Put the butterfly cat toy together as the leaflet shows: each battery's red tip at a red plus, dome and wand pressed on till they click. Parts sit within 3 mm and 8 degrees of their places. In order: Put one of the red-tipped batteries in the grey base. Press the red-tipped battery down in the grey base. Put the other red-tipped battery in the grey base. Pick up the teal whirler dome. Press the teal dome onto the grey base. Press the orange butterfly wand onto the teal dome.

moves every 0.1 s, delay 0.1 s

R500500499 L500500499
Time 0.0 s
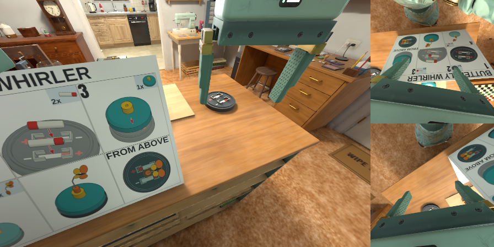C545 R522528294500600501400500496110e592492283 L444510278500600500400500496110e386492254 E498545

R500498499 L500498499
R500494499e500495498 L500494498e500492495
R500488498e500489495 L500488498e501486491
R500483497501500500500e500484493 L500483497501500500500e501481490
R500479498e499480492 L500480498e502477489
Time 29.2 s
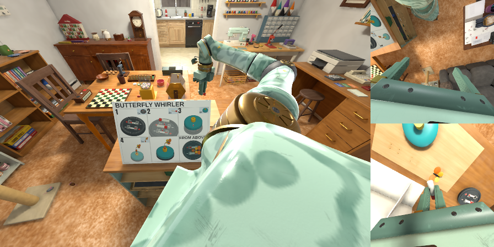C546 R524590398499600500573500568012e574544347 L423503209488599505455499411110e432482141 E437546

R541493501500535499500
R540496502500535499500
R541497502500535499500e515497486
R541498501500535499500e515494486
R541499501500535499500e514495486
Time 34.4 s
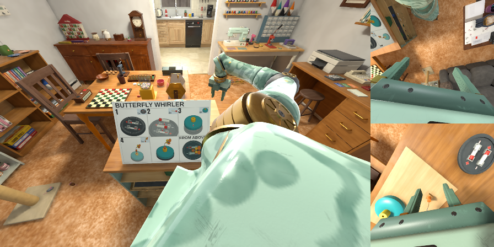C546 R545608414509599513582500443052e578552343 L423503209488599505455499411110e432482141 E437546

R446495515505477498500
R446495515506477498500
R446496515505478499500
R447498515505478500500
R447501516506477500500
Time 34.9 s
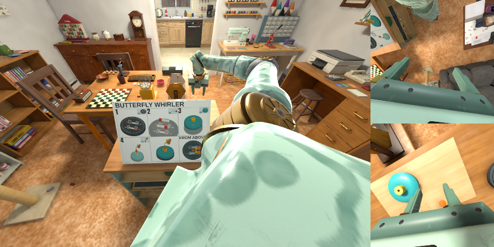C546 R516606421506597524598499482052e564544354 L423503209488599505455499411110e432482141 E437546

R446506515506477501500
R449514514505479501500
R455520512504481501500
R470521509503487502500
R485518505502494502500
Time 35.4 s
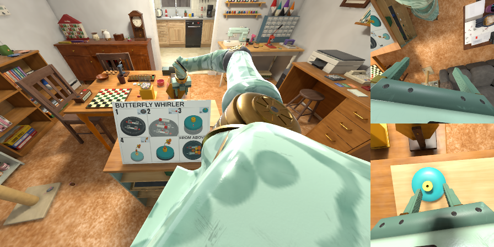C546 R489613428495595532598499520052e544538362 L423503209488599505455499411110e433482141 E437546

R496513502502498501500
R500508500
hold
hold
hold
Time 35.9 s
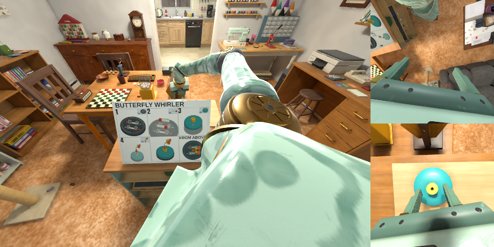C546 R487618429493594534597499523052e539539363 L423503209488599505455499411110e433482141 E437546

hold
R500500500
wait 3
R499509500
R498519500499500501500
R498523500
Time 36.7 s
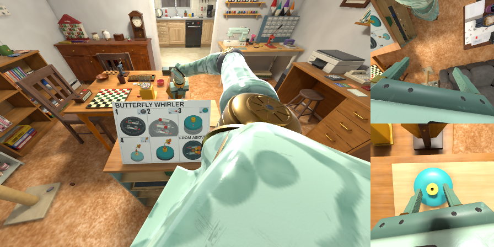C546 R487620429492594534597499523052e538540363 L423503209488599505455499411110e432482142 E437546

R498520500
R499514500
R501507500
hold
hold
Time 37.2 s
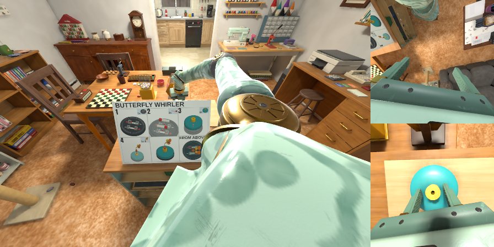C546 R486629429492594533597500523052e534543363 L423503209488599505455499411110e433482141 E437546

R500499500500500500460
R500500500500500500460
R500500499500500500460
R500500499500500500490
R500500500500500500490
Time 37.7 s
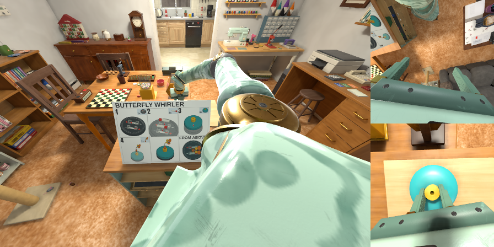C546 R486629429492594533597500523032e533543363 L423503209488599505455499411110e432482142 E437546

R500500500500500500490
hold
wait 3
R500489500
R500478500
R500467499
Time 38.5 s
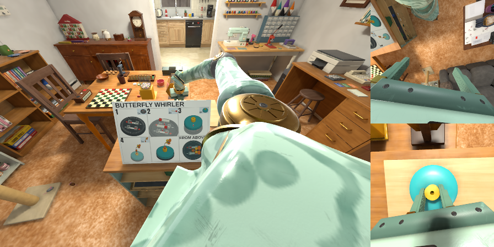C546 R486627429492594533597500523032e534543363 L423503209488599505455499411110e433482141 E437546

R500460499
R499453500
R499449500
R499446500
R500448500
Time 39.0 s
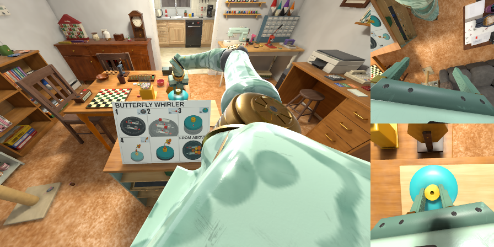C546 R486605429492594533597500524032e542537362 L423503209488599505455499411110e432482141 E437546

R500458500
R499470500
R499484500
R500494500
hold
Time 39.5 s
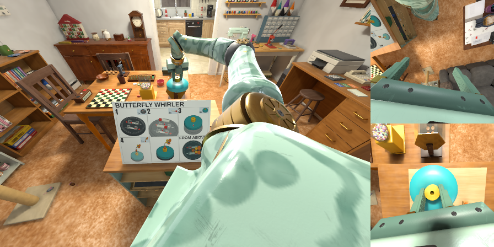C546 R486586429492594533597500524032e544533361 L423503209488599505455499411110e432482141 E437546

hold
hold
B496497493
B489492479
B481487465
B475483453
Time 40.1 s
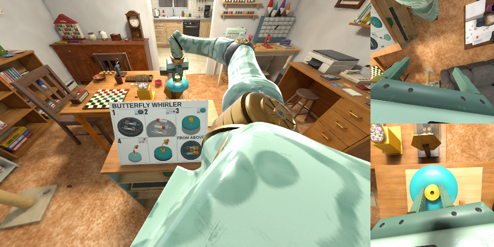C546 R486586429493594533597499523032e545533362 L423504209489599505455500411110e434482142 E437546

B470480444
B467478439
B466478438
B468479440
B471481446
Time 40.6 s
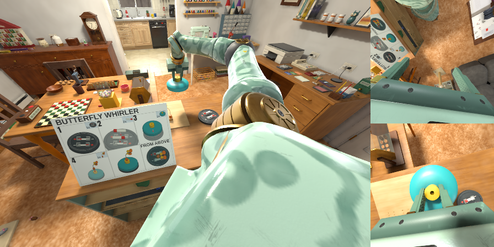C546 R486586429492594533597500523032e544533361 L423503209488599505455499411110e433482141 E437546

B476484456
B484488470
B492494485
hold
hold
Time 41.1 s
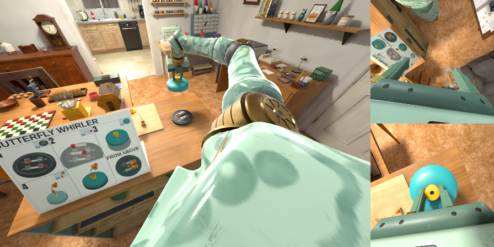C546 R486586429491594533597501524032e543533361 L423503209488599505455499411110e432482141 E437546

hold
hold
hold
hold
hold
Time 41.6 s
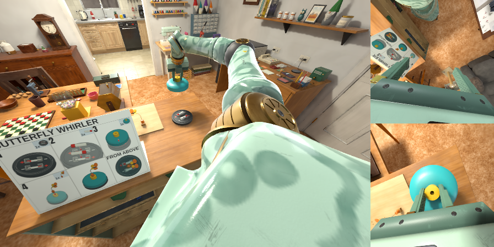C546 R486586429492594533597500523032e544533361 L423503209488599505455499411110e432482141 E437546

hold
hold
R503502492500506500500
R505507483500513500500
R507520474500519500500
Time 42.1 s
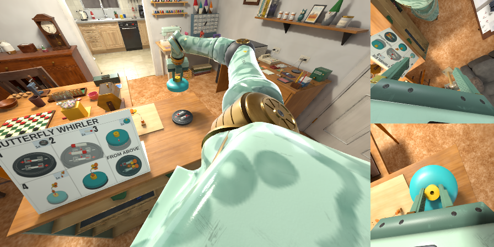C546 R486586428493594533598500520032e545534361 L423503209488599505455499411110e432482141 E437546

R509533469500523500500
R510540467500524500500
R510543468500524500500
R509543469500523500500
R508541472500520500500
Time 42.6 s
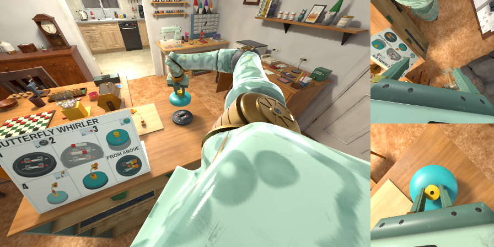C546 R491604412507594534598500480032e550538360 L423503209488599505455499411110e432482141 E437546

R506533480500514500500
R503522488499509500500
R501513494
R501508498
hold
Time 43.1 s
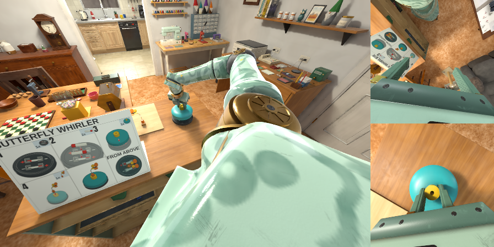C546 R493620403515594531590500457032e547540361 L423503209488599505455499411110e433482141 E437546

hold
hold
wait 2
R501503499
R501506498
R500507498
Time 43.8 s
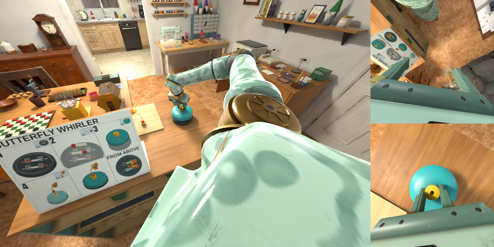C546 R494621403515594531591500458032e547540361 L423503209488599505455499411110e432482141 E437546

R500507498
R501508499
R501508500
R500508500
R500509499
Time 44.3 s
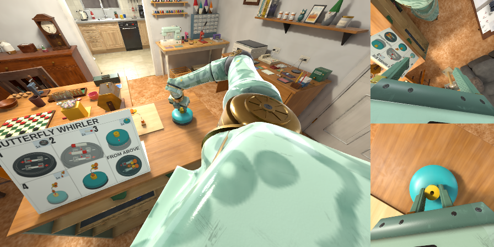C546 R494626403515594531591500458032e546541361 L423503209488599505455499411110e432482141 E437546

R501512499
R501516499
R501517498
R501516498
R501511498
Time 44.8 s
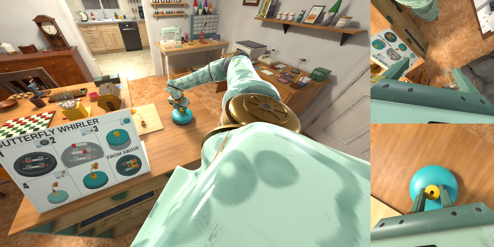C546 R493626404514593533591501458032e544541363 L422504209488599506455500411110e432482143 E437546

R501505498
R500500498
R500497498
hold
hold
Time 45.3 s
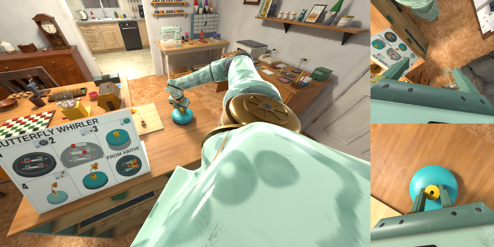C546 R494626403515594532591500458032e546541361 L423503209488599505455499411110e433482141 E437546

hold
hold
hold
R500492498
R500488497
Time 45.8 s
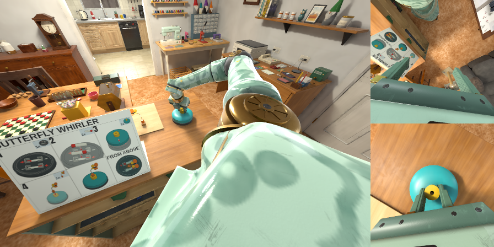C546 R494626403515594532591500458032e546541361 L423503209488599505455499411110e433482141 E437546

R499486498
R499489499
R499491499
R499491499
hold
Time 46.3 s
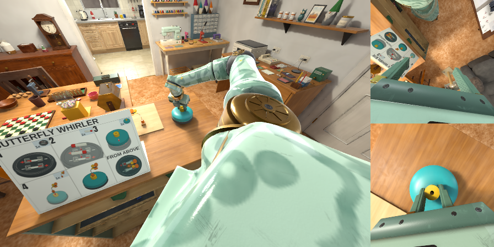C546 R494622402515594530591500458032e547541360 L423503209488599505455499411110e433482141 E437546

hold
hold
hold
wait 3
R500496498
hold
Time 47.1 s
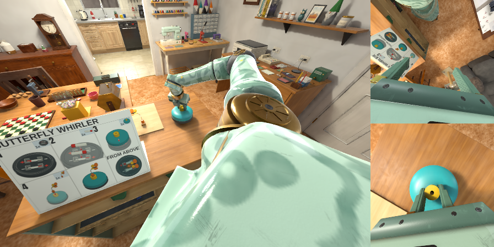C546 R494621402515594531591500458032e548540360 L423503209488599505455499411110e432482141 E437546

hold
hold
R500500501501500499500
R501503503502500498500
R500504502
R500504500
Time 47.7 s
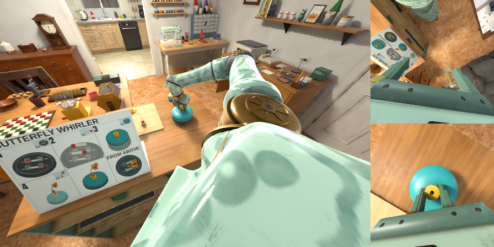C546 R494622403516593532591499458032e547541361 L423503209488599505455499411110e432482141 E437546

R500505499
R501506499
R500506499
R500506499
R500510499
